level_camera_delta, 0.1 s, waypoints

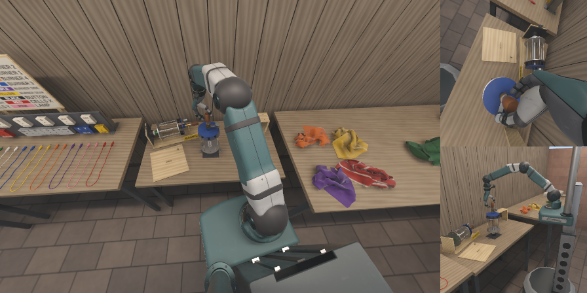R -76 577 615, 56 80 -22, -75 60 28, 49, tips 15 15 124, 21 79 125, 4 79 126. Camera 926, 0 82 58, 100 0 0

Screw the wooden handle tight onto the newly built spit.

R502500498500424500499t500500500i500498500m499499500
